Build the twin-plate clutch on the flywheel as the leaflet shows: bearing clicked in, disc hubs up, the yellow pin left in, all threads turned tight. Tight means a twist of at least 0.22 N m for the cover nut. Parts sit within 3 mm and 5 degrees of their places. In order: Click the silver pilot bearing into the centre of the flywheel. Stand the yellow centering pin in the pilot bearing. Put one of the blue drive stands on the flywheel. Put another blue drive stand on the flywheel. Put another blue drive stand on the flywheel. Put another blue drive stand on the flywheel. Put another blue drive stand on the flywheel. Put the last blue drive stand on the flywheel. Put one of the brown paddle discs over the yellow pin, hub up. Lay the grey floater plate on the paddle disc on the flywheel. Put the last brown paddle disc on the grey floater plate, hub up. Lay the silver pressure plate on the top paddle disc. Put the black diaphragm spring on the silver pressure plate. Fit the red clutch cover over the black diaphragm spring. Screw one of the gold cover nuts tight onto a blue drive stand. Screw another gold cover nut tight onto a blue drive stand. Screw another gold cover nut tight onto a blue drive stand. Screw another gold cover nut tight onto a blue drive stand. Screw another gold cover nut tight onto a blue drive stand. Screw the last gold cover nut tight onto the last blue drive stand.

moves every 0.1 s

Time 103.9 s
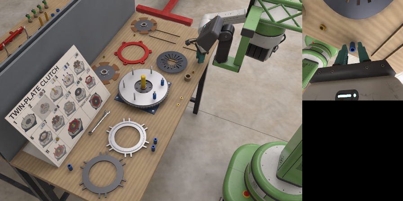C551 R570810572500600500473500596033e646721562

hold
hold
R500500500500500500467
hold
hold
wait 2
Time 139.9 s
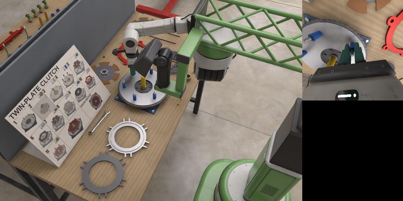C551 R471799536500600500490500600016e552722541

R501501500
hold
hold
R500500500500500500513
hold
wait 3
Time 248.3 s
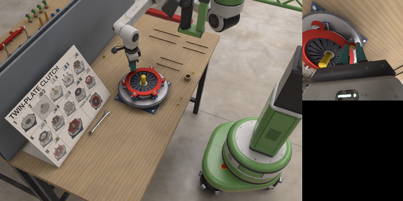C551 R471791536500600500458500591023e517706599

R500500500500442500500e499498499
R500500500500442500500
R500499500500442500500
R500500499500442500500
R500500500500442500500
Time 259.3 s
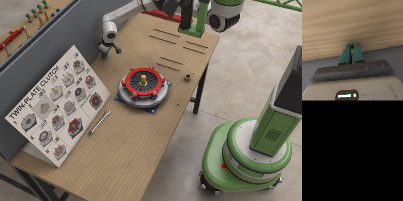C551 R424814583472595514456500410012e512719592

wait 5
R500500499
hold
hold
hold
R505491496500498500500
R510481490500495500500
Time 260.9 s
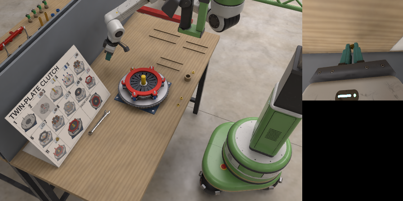C551 R435800565471596506481501402012e516706598

R524483450499481498500
R524483450499481499500e499489500
R524483450499480499500
R524482450500481500500
R524482450500481501500
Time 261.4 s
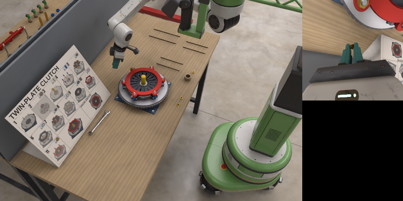C551 R448791539472596496516500401012e514699596

R524483451499481501500
R523483452499481501500
R521485456499483501500
R518490464499486501500
R511499477499490501500
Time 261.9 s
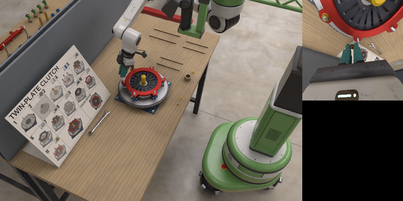C551 R459784516473595486545500411012e509694591

R505507488500494501500
R502508496
R501503499500499500500
hold
hold
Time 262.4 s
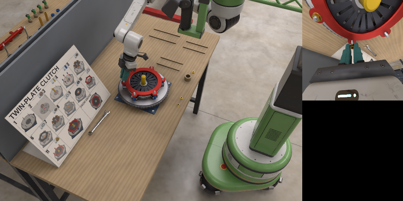C551 R460786512473595484551500414012e508695590

hold
R500502500
R501503500
R501504500
R500504500
R500504500
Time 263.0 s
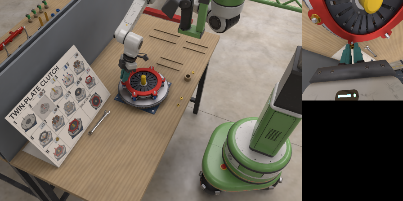C551 R460788512473595484550500414012e507697590

R500504500
R500504500
R500504500
hold
hold
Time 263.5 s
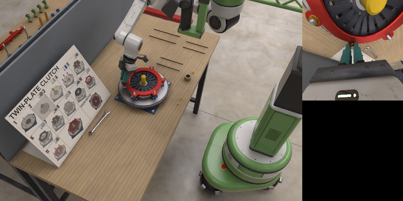C551 R460790512473595484550500414012e507698589

hold
R501499500500500500512
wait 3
R500500500
hold
R500500500501500498500
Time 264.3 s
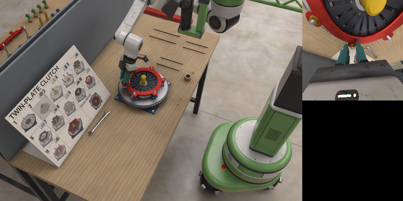C551 R460790512473595484550500414024e507698589

R500500500503500495500
R500500500505500492500
R500500500506500490500
R500500500506500488500
R500500500507500488500
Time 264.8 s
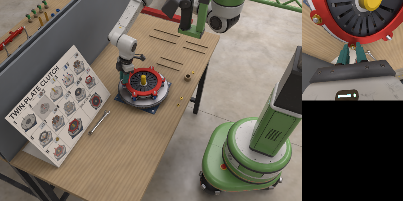C551 R460790513487599492550500414024e502697584

R501500499506500490500
R501500500505500492500
R500500501503501494500
hold
R500499500501500500500
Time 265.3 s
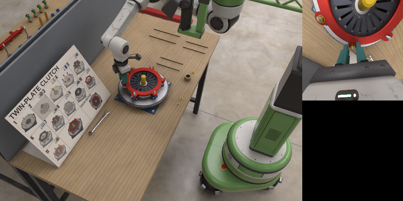C551 R460790513500600500550499413024e498698578

hold
R500500499500500500476
R500500500
hold
hold
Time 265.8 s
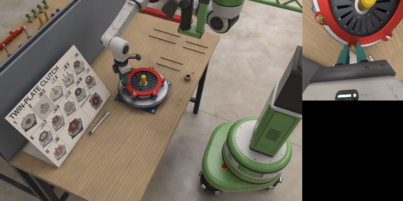C551 R460790513500600500550500413024e498697578

hold
hold
hold
hold
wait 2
R500500500500523500500
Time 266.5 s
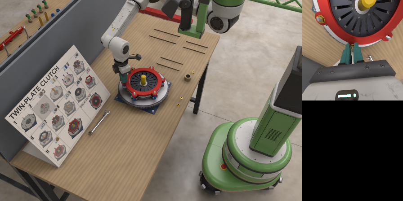C551 R460790513500600500550500413012e498697578

R500500500500546500500
R500500500500557500500
R500500500500558500500
R500500500500558500500
R500500500500558500500
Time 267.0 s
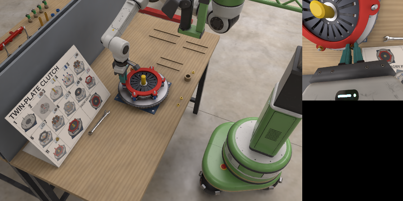C551 R460790512500600500459500409012e498697577

R500500500500558500500
R500500500500558500500
R500500500500558500500
R500500500500557500500
R500500500500557500500
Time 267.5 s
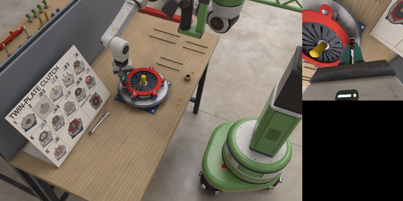C551 R460790512500600500401500490012e498695577

R501500500500558500500
R501500500500558500500
R501500500500558500500
R501500500500558500500
R501500500500558500500
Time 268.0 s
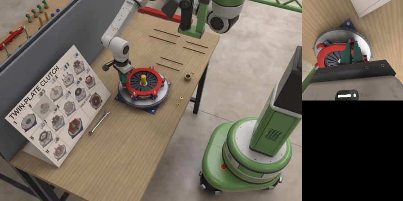C551 R460790512500600500441500581012e497693576

R501500500500558500500
R501500500500558500500
R501500500500558499500e499501499
R501500500500558499500
R501500500500558500500
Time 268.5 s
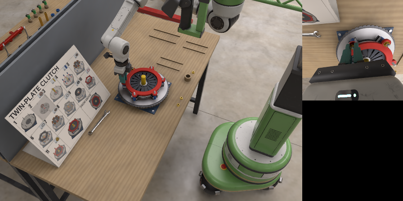C551 R460790513500600500541500591012e497692575

R501500500500558500500
R501500500500557500500
R501500500500556500511
R501500499500546500500
R501500499500530500500
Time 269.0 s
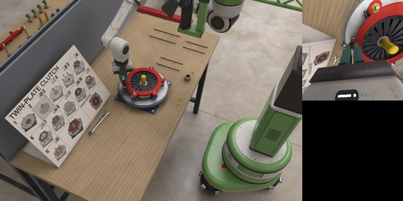C551 R460790513500600500599500516012e497690574

R501500500500495500500
R501500500500462500500
R500499500500446500500
R500499500500442500500
R499499500500442500500
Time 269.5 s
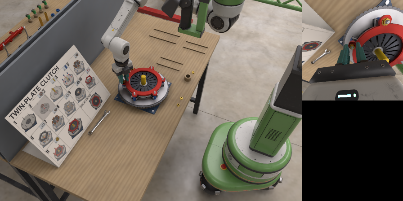C551 R461790512500600500574500567023e497692575

R500500500500442500500
R500500500500442500500
R500500500500442500500
R500499500500442500500
R500499500500442500500
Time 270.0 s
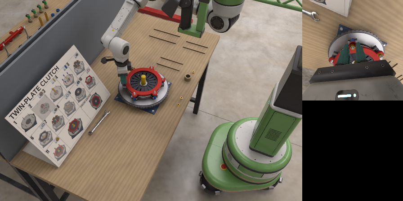C551 R460790512500600500478500598023e497694576

R500500500500442500500
R500500500500443500500
R500500500500443500500
R500499500500442500500
R500500500500442500500
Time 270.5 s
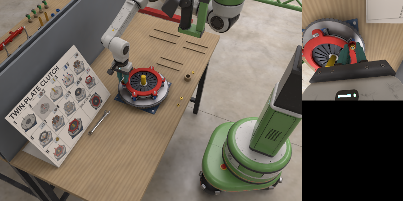C551 R460790513500600500405500530023e498696577

R501500500500442500500
R501500500500442500500
R500499500500442500500
R500499500500442500500
R500500500500442500500
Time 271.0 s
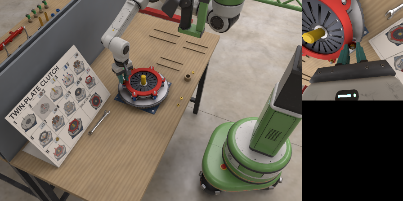C551 R460790513500600500426500433023e498697578

R500500499500442500500
R500500499500442500500
R500499500500442500500
R501500500500444500477
R501500500500454500500
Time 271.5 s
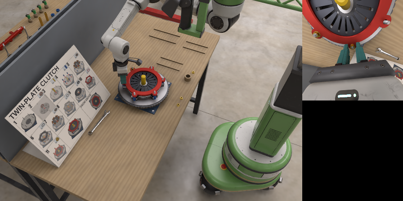C551 R460790512500600500521500402023e498698578

R500500500500470500500
R500499500500505500500
R500499500500538500500
R501500500500555500500
R501500500500558500500
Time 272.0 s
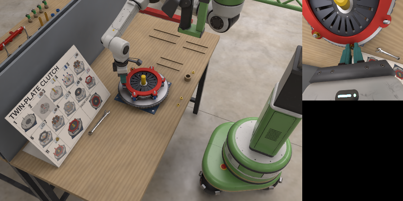C551 R460790513500600500500500400012e498698578

R500500500500558500500
R500500500500558500500
R500500500500558500500
R500500500500558500500
R501500500500558500500e499494498
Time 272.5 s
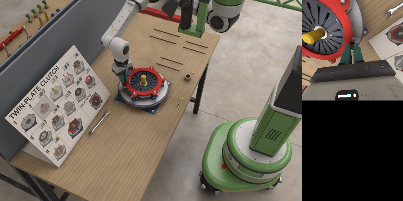C551 R460790513500600500413500450012e498697577

R501500500500558500500
R501500500500558500500
R501500500500558500500
R501500500500558500500
R501500500500558500500
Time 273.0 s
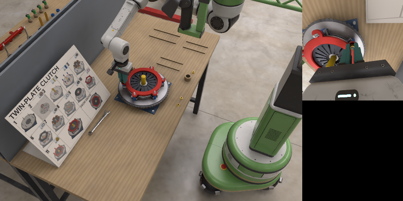C551 R460790513500600500414500551012e497695576

R501500500500557500500
R501500500500557500500
R501500500500558500500
R501500500500558500500
R501500500500558500500
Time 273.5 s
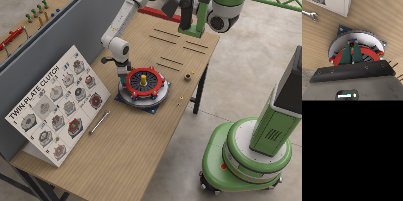C551 R460790513500600500500500600012e497694576

R501500500500558500500
R501500500500558500500
R501500500500558500500
R501500500500558500500
R501500500500556500511
